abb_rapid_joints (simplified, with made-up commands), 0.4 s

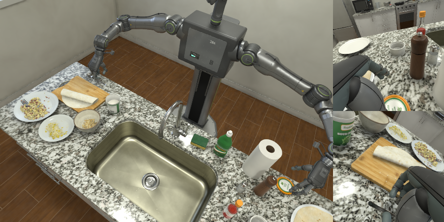R joints 1 74 109 68 -67 22, 510 -574 60, -14 7 -99, 99 -2 -14, 20, tips 20 30 128, 20 82 130, 8 52 89, -12 48 79, -25 47 71. L joints -1 81 67 115 -55 -17, 520 762 96, 7 -40 -92, -99 -17 0, 114, tips 18 12 147, 28 -122 149, 8 -124 149, -12 -48 78, -25 -46 71. Torso joints 774. Camera 1261 377 1090, -57 -30 -77, -54 84 7
T_ROB_R: MoveAbsJ [0.8,74.2,108.6,68.4,-67.3,21.9], v10, fine, tool0;
T_ROB_R: g_MoveTo 19.9;
T_ROB_R: Set_thumb [19.7,29.5,128.2];
T_ROB_R: Set_index [20.0,82.1,129.7];
T_ROB_R: Set_middle [7.7,52.3,88.7];
T_ROB_R: Set_ring [-12.1,47.6,79.0];
T_ROB_R: Set_little [-25.4,46.8,71.4];
T_ROB_L: MoveAbsJ [-0.7,81.1,67.3,115.0,-55.5,-16.5], v10, fine, tool0;
T_ROB_L: g_MoveTo 114.2;
T_ROB_L: Set_thumb [17.6,11.5,147.0];
T_ROB_L: Set_index [28.0,-122.1,149.2];
T_ROB_L: Set_middle [7.8,-123.6,149.1];
T_ROB_L: Set_ring [-11.5,-47.9,78.2];
T_ROB_L: Set_little [-25.1,-46.3,70.9];
Set_torso [774.3];

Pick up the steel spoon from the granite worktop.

T_ROB_R: MoveAbsJ [-0.1,70.1,107.3,62.4,-68.8,18.7], v100, fine, tool0;
T_ROB_R: g_MoveTo 13.3;
T_ROB_R: Set_thumb [20.6,34.3,126.6];
T_ROB_R: Set_index [21.5,74.9,128.1];
T_ROB_R: Set_middle [7.8,52.0,86.6];
T_ROB_R: Set_ring [-12.1,47.6,78.0];
T_ROB_R: Set_little [-25.1,46.3,71.1];
T_ROB_L: Set_thumb [17.5,11.6,147.0];
T_ROB_L: Set_index [28.0,-123.3,149.1];
T_ROB_L: Set_middle [7.6,-123.4,149.0];
T_ROB_L: Set_little [-24.6,-46.1,70.2];
